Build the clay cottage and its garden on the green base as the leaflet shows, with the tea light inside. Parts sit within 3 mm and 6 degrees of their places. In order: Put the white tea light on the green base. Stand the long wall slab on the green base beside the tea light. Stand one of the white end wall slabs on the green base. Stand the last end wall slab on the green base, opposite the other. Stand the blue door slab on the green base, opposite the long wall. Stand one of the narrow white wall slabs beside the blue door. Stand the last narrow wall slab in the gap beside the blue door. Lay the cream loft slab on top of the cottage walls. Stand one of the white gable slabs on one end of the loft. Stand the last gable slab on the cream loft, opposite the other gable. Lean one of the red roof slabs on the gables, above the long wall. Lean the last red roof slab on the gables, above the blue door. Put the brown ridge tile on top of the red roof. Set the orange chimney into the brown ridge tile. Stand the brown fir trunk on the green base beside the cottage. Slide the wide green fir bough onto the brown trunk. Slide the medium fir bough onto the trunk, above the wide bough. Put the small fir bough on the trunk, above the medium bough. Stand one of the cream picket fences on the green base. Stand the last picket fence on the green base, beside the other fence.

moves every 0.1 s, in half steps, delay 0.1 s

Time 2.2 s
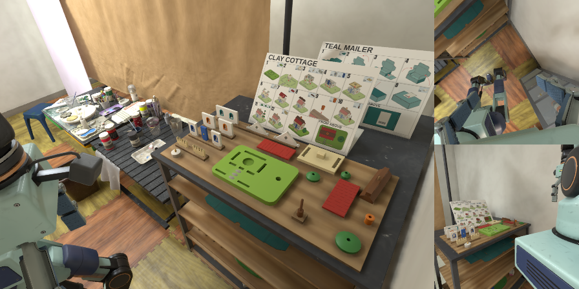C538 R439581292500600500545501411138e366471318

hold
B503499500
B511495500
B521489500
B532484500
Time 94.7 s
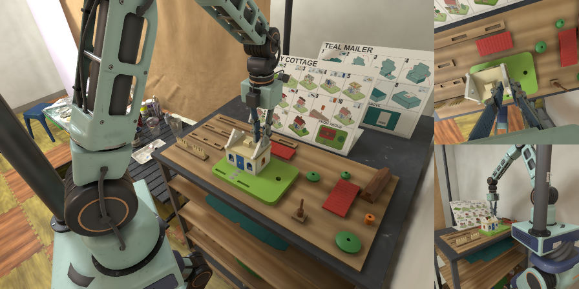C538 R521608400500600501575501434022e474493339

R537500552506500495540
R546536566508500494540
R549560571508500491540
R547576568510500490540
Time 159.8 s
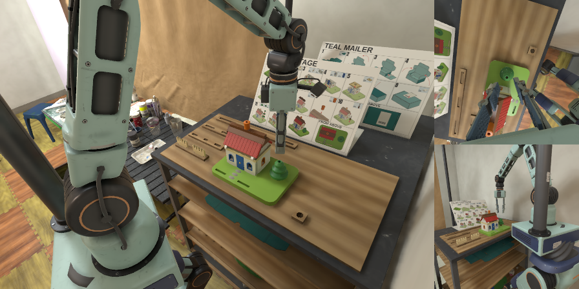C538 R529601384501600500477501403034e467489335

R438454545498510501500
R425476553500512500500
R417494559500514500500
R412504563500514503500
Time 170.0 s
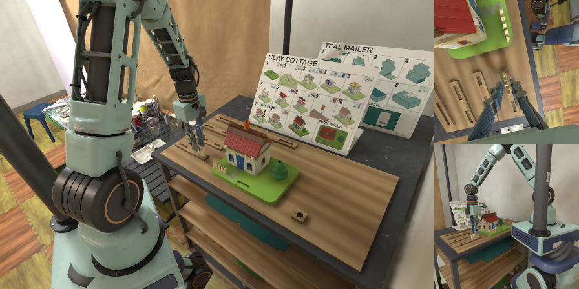C538 R466634424500600500433499426022e460499365

R500526500
R500514500e509506505
R500506500
hold
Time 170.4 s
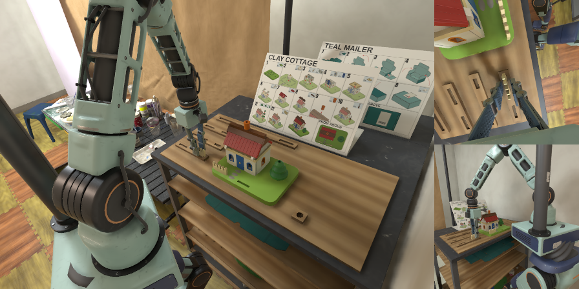C538 R466638425500600500433500426022e462501367

hold
R500500500500500500478
hold
hold
hold
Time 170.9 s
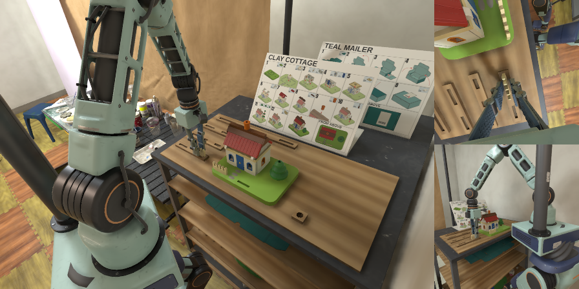C538 R466638425500600500433500426007e462501367

hold
hold
R502486499
R502462499
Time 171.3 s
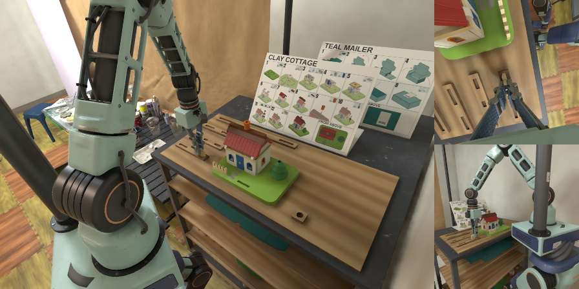C538 R466637424500600500433500426006e462501367

R507440489
R520428477
R536432458
R548446441
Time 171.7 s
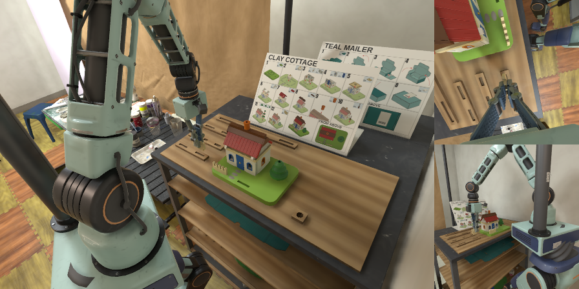C538 R470622419500600500433500425006e459494355

R559460430
R564474423
R565486422
R567492420
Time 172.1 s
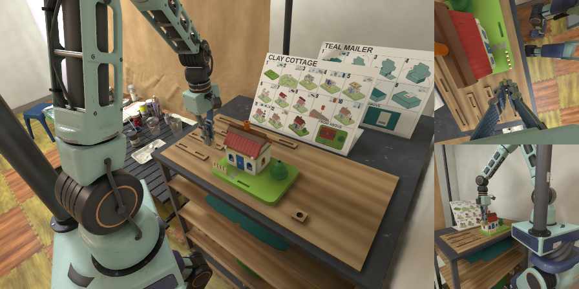C538 R484616403499600501433500425006e458489342

R567500420
R567510420
R562526427
R551546439
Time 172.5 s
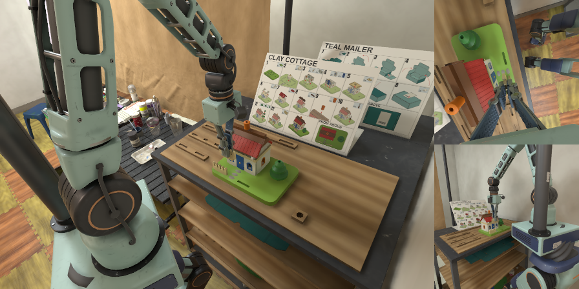C538 R496617388499600501433500425006e460488336

R536560458
R518566478
R505550493
R500522500
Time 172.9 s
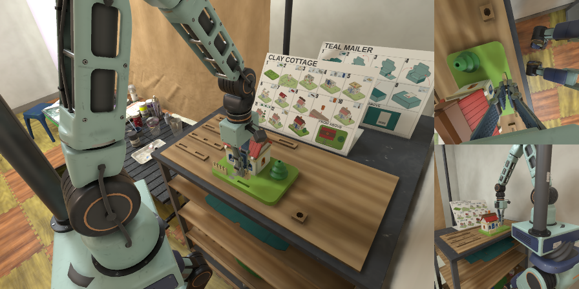C538 R503630380499600500433499426006e468491341

hold
hold
hold
hold
R500502500
